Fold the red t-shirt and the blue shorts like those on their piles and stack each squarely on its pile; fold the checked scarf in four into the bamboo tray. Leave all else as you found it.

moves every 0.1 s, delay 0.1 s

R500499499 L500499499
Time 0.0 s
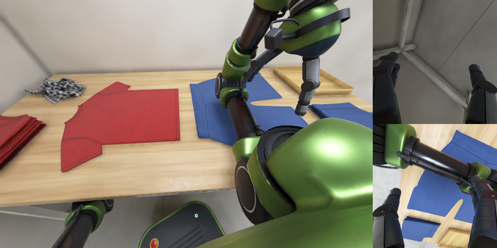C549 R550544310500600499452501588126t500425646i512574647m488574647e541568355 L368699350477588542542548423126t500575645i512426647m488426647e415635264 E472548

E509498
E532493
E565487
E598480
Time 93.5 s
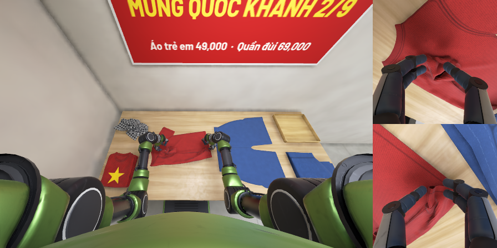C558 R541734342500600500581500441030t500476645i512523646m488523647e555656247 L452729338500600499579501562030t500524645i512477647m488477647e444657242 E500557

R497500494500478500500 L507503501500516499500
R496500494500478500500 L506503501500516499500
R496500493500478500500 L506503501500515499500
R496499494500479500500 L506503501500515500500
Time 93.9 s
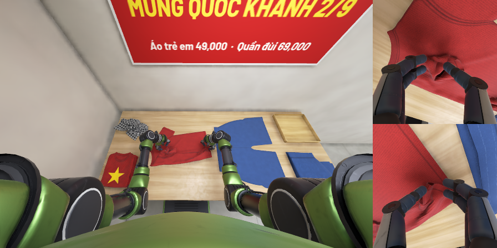C558 R540734340500600500593500462030t500476645i512523646m488523647e555656249 L454730338500600499588500547030t500524645i512477647m488477647e444656245 E500557

R497499494500479500500 L506503501500515500500
R497499494500479500500 L506503502500515500500
R497500494500480500500 L506503501500514499500
R497500494500482500500 L506502501500513499500
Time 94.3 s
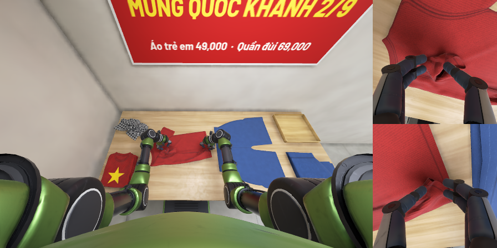C558 R539734338500600501599500485030t500476645i512523646m488523647e555656252 L456731339500600499595500532030t500524645i512477647m488477647e444656249 E500557

R498499495499485500500 L505501500500510500500
R498499496499489500500 L504501500500508500500
hold
R499500498500497500500
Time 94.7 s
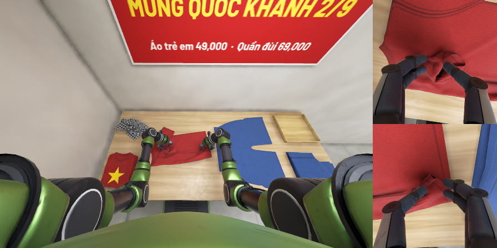C558 R538734337500600500600500501030t500476645i512523646m488523647e555656253 L457732339500600499598500521030t500524645i512477647m488477647e444656251 E500557

hold
hold
hold
R500503500 L503502500501503500500
R499506501 L506505500501506500500
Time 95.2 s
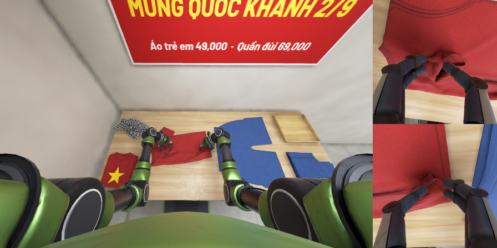C558 R538734337500600500600500503030t500476645i512523646m488523647e555655254 L457732339500600499598500520030t500524645i512477647m488477647e444656252 E500557

R499509501 L507510500501508500500
R498510501 L506514500501507500500
R498511501 L503517499500503500500
R498510502 L500517499
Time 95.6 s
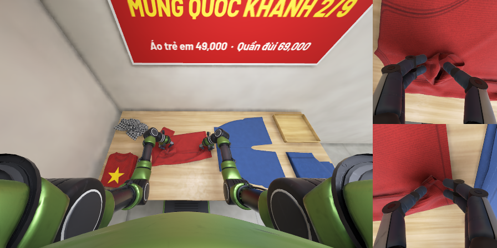C558 R538737337500600500600500502030t500476645i512523646m488523647e555655255 L459735340500600500599500513030t500524645i512477647m488477647e444655254 E500557

R498510501 L500516499500500500500
R498510501 L501514499501501500500
L502510499
hold
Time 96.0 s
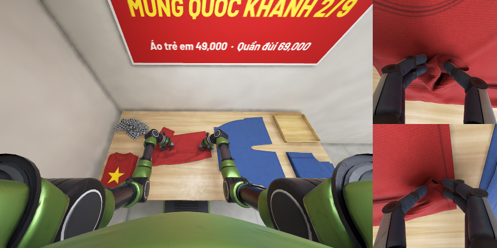C558 R537740338500600500600500502030t500476645i512523646m488523647e555655257 L459740340500600500599500512030t500524645i512477647m488477647e444655256 E500557

hold
hold
hold
Rt500505499i500497499m500496499 Lt500496499i500504499m500504499
Rt500515495i500489497m500488497 Lt500485495i500512496m500512496
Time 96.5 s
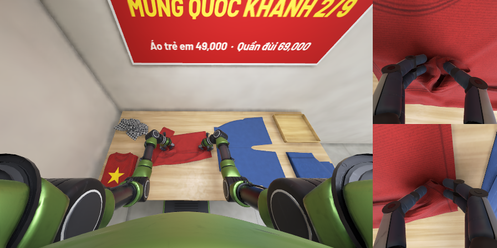C558 R537741338500600500600500502030t500476645i512523646m488523647e555655258 L460741340500600501599500511030t500524645i512477647m488477647e444655256 E500557

Rt500524489i500481493m500481493 Lt500475490i500519493m500520493
Rt500522490i500482494m500482494 Lt500477489i500518493m500519493
Rt500517492i500484494m500484494 Lt500482491i500516494m500516494
Rt500505500i500493499m500493499 Lt500493498i500509498m500508498
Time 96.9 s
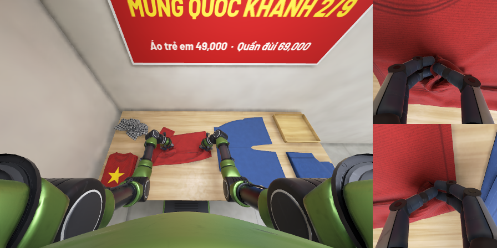C558 R537741338500600500600500502000t500498636i512506641m488506641e555655258 L460742340500600501599500511000t500505638i512491642m488492642e444655256 E500557

Lt500492497i500509498m500509498
Rt500500502i500498501m500498500 Lt500491497
Rt500506498i500493498m500493498 Lt500484492i500515494m500514494
Rt500505499i500494499m500494499
Rt500513493i500488494m500487494 Lt500482490i500517492m500516492
Rt500516491i500485492m500485492 Lm500517492
Rt500517490i500484492m500484492 Li500517492
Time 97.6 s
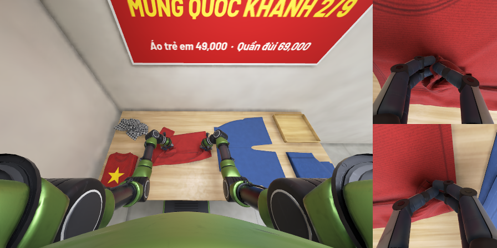C558 R537741338500600500600500502000t500499639i512504643m488504643e555655258 L460742340500600501599500511000t500505640i512493643m488493643e444655256 E500557

Rt500515491
Rm500485492 Lt500481490i500518492
Rt500492507i500503504m500503504 Lt500481489m500517491
Ri500503504m500502504
Ri500501503 Lm500518491
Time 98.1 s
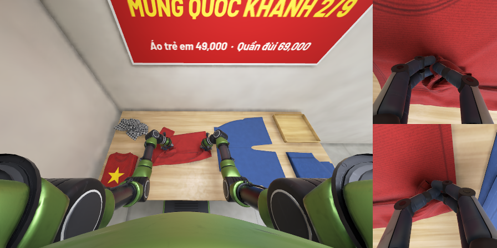C558 R537741338500600500600500502000t500501639i512503644m488503644e555655258 L460742340500600501599500511000t500504640i512493644m488494644e444655256 E500557

Rt500498504i500497501m500497501
Rt500501502i500495500m500495500
Li500519491
Rt500508496i500491496m500491496
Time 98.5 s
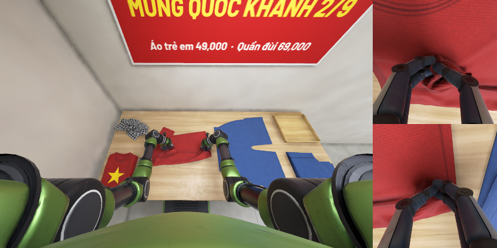C558 R537741338500600500600500502000t500496645i512504648m488504648e555655258 L460742340500600501599500511000t500505640i512493644m488494644e444655256 E500557

Rt500520488i500481490m500481490 Lt500480488
Rt500529480i500474484m500473484
Rt500528480i500474484m500474484
hold
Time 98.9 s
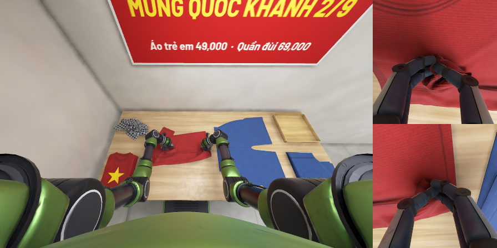C558 R537741338500600500600500502000t500502643i512499646m488499646e555655258 L460742340500600501599500511000t500505641i512493644m488494644e444655256 E500557

Rt500522483i500480487
Rt500518487i500484490m500484490
hold
Ri500486491
R500498499 L500497498
R500496500 L500494497
R500492500 L499488495
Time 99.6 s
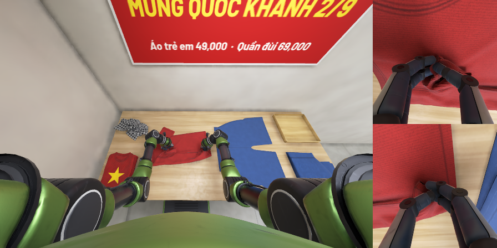C558 R537741338500600500600500502000t500508639i512492642m488492642e555655258 L460741340500600501599500511000t500505641i512493644m488494644e444655256 E500557

R501488501 L499482493
R501486501t500513490i500489493m500489492 L499476490
R501484502t500496500i500506500m500506500 L499472487
R501485502t500475506i500521504m500524504 L499470485499500500500
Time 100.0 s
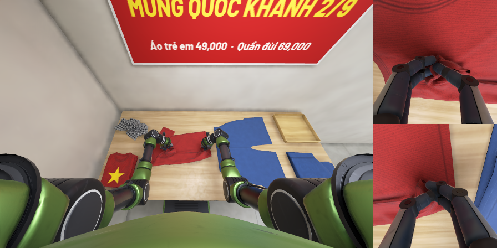C558 R537738338500600500600500503000t500508639i512492642m488492642e555655257 L460737338500600501599500511000t500505641i512493644m488494644e444655252 E500557

R502487502t500469506i500527504m500530504 L500469483m500518490
R503489502m500528505 L501469481
R503490502i500525507m500527507 L501469478500499500500
R503491502t500478506i500523506m500519505 L502470476
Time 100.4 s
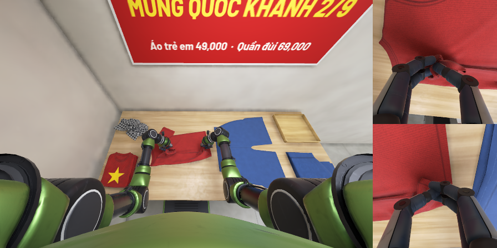C558 R538734339500600500600500502000t500496640i512502641m488506642e555655257 L460727333500600500599500511000t500505641i512493644m488494644e444656246 E500557

R503492501t500492501 L502471474500498500500
R503493501 L503472473
R503493501t500499500i500502500m500501500 L503474472
R503494501 L503476471499499500500
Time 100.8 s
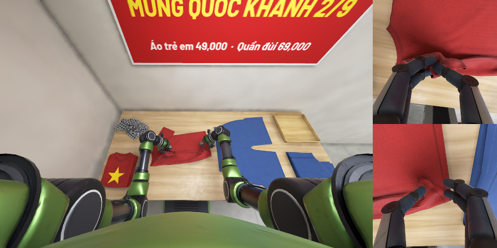C558 R539732340500600500600500502033t500474645i512524647m488524647e555655257 L460718325500600501599500513000t500505641i512493644m488494644e444657236 E500557

R502495500 L503479471
R501496499 L503481469499498500500
R500496499 L503482468500497500500
R500497499 L503484467500497500500
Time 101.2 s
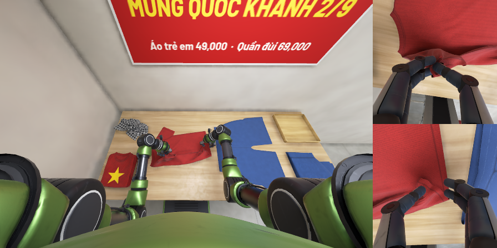C558 R539730341500600500600500502033t500474645i512525647m488524647e555655257 L461711316500600500599500514000t500505641i512493644m488494644e444656227 E500557

R500497499 L503486465500497500500
L504489465500497500500
L504493464500497500500
L504497465
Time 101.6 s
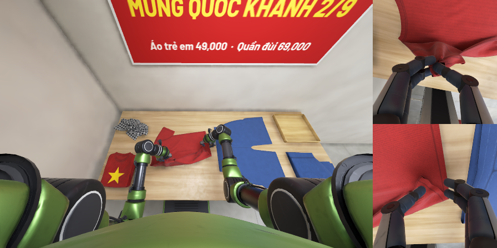C558 R539730341500600500600500502033t500474645i512525647m488524647e555655257 L463706306500600500598500518000t500505641i512493644m488494644e444654216 E500557

L504502465
L504506467
L504510469
L504511474
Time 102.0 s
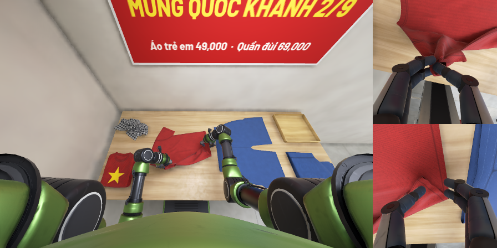C558 R539729341500600500600500502033t500474645i512525647m488524647e555655257 L464706295500600500598500519000t500505641i512493644m488494644e443651205 E500557

L503510479
L502508485
hold
L501502495
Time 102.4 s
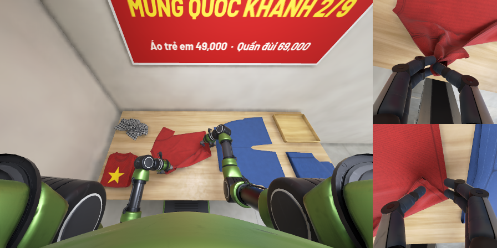C558 R539729341500600500600500502033t500474645i512525647m488524647e555655257 L465710288500600500598500519000t500505641i512493644m488494644e441648199 E500557

hold
hold
R500499499
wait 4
R497499499500501499500t500497500i500503500m500504500
R494498498499503498500
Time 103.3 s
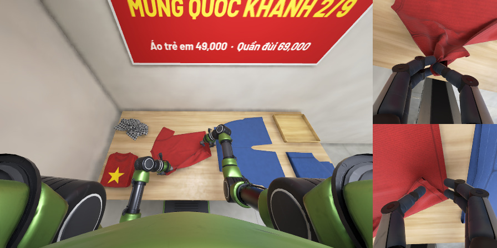C558 R539729341500600500600500502033t500474645i512525647m488524647e555655257 L465710287500600500598500519000t500505641i512493644m488494644e441648198 E500557

R490497497497505497500m500503500
R486497496496506497500
R482496496495508496500
R479496495494509495500
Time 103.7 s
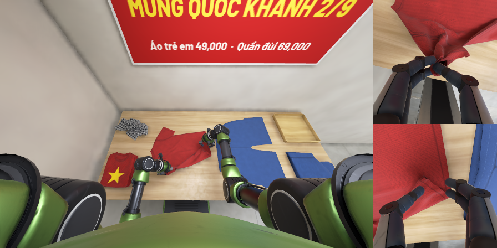C558 R537729340502600497600498498039t500471645i512527647m488528647e555655257 L465710287500600500598500519000t500505641i512493644m488494644e441648198 E500557

R478497494494510494500
R478497493494511494500
R478498492494511494500
R477498492494511494500
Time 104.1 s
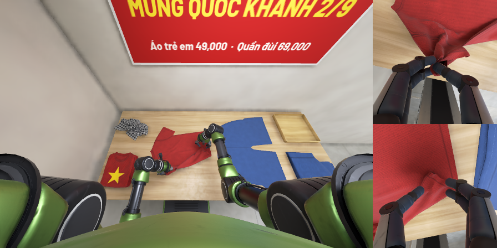C558 R531728339508599490599491488039t500471645i512527647m488528647e553655258 L466710287500600500598500519000t500505641i512493644m488494644e441648198 E500557

R477499491494511495500
R478499491494511495500
R478499491493511495500
R478499491493510494500
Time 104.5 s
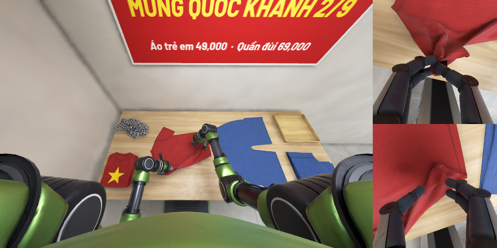C558 R524728336513598482596483477039t500471645i512527647m488528647e551655259 L466710287500600500598500519000t500505641i512493644m488494644e441648198 E500557

R478499490493510494500
R477500489494510493500
R476502489494509492500
R474503490494509492500
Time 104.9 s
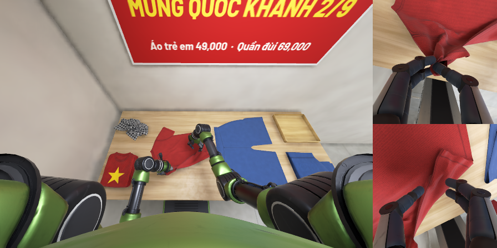C558 R517728333517595473591474468039t500471645i512527647m488528647e548654261 L466710287500600500598500519000t500505641i512493644m488494644e441648198 E500557

R473505489494509492500
R473507489494509492500
R475508487494508491500
R476510486494508491500
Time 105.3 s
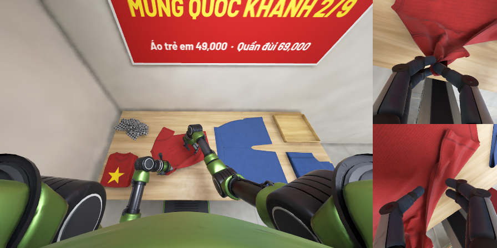C558 R509729329523591465585464461039t500471645i512527647m488528647e544652265 L466710287500600500598500519000t500505641i512493644m488494644e441648198 E500557

R479510484494508492500
R483511483494509492500
R489512480494508493500
R494513478495506494500
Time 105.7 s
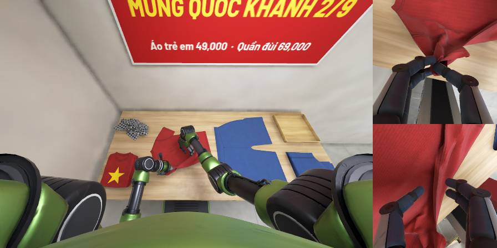C558 R502733324528585456577453457039t500471645i512527647m488528647e539650269 L466710287500600500598500519000t500505641i512493644m488494644e441648198 E500557

R500513472497504496500
R505512467
R508509465
R509505467
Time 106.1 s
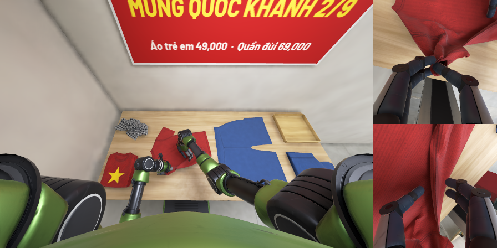C558 R501737316531582451571446455039t500471645i512527647m488528647e539651267 L466710287500600500598500519000t500505641i512493644m488494644e441648198 E500557

R509502473
R507500480
R504500488
hold
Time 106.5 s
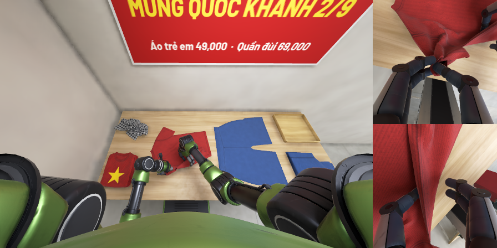C558 R504738308530582451571446455039t500471645i512527647m488528647e543654259 L466710288500600500598500519000t500505641i512493644m488494644e441648198 E500557

R501500497
R501499498
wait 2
R503500500
R505500501
